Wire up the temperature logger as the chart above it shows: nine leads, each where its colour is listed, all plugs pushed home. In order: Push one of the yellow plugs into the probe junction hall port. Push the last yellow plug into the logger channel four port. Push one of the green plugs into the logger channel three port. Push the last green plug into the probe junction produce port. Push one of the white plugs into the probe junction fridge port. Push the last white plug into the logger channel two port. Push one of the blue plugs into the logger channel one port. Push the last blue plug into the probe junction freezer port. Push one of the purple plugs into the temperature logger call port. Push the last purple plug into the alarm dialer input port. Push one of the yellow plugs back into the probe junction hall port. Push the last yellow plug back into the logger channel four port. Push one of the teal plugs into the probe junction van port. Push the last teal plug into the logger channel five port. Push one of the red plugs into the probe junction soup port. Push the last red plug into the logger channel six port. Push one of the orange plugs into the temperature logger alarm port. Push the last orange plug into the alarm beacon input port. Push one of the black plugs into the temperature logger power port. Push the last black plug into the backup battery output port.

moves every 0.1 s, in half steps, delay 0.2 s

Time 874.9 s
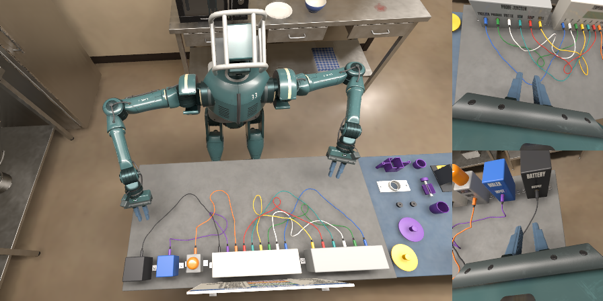C564 R407755300514576436402500478021e375702406 L616748338484577438403500524022e641699446

R520474603502484498500
R515480585502486498500
R511486561502488500500
R508492537
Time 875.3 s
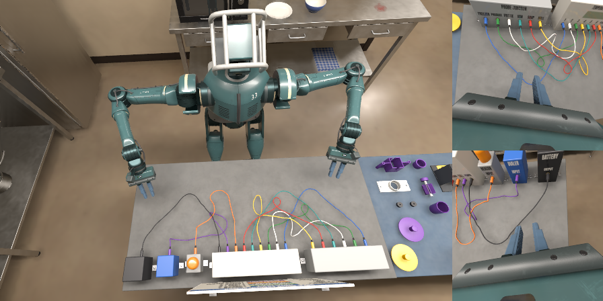C564 R410749322521576438405500468021e374709427 L616748338484577438403500524022e641699446

R503498516502496500500e503512510
hold
hold
hold
